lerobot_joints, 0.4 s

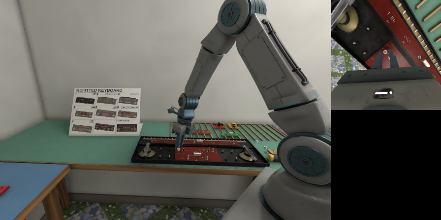R joints 3 29 -5 121 15 21 -31, 518 -46 50, 17 3 -99, 18 -98 0, 19. Torso joints 494. Base. Camera 45 465 445, 71 -63 -30, -66 -75 1
{"j1.pos": 3.1, "j2.pos": 29.4, "j3.pos": -4.9, "j4.pos": 121.4, "j5.pos": 15.5, "j6.pos": 20.6, "j7.pos": -31.4, "grip.pos": 17, "t1.pos": 494.1, "forward.pos": 0.0, "left.pos": 0.0, "turn_left.pos": 0.0}

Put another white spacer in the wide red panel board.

{"j1.pos": 12.9, "j2.pos": 21.2, "j3.pos": -7.0, "j4.pos": 126.2, "j5.pos": 13.7, "j6.pos": 26.3, "j7.pos": -39.3, "grip.pos": 23, "t1.pos": 494.1, "forward.pos": -0.3, "left.pos": 0.0, "turn_left.pos": 0.0}
